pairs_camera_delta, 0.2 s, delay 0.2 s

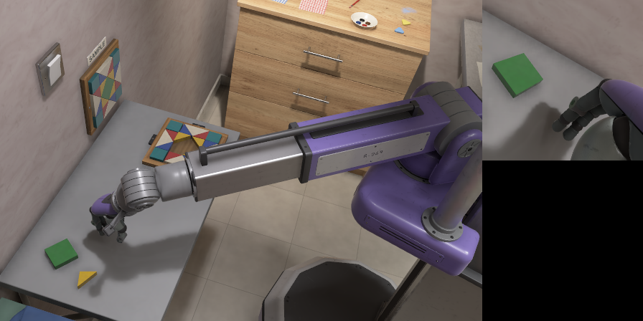R -299 168 1177, 0 73 68, -83 -38 41, 33, tips 14 23 122, 24 72 123, 6 72 123, -8 31 78, -18 32 71. Base. Camera 1071, 12 -67 -73

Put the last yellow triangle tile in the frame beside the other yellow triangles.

position x=-43 y=+57 z=-47 rotation rx=+0.1 ry=+2.7 rz=+5.1 grip=+1 thumb thumb_x=+0 thumb_y=+0 thumb_z=+0 index index_x=+0 index_y=+0 index_z=+0 middle middle_x=+0 middle_y=+0 middle_z=+0 ring ring_x=+0 ring_y=+0 ring_z=+0 little little_x=+0 little_y=+0 little_z=+0 | base forward=+0 left=+0 turn_left=+0.0
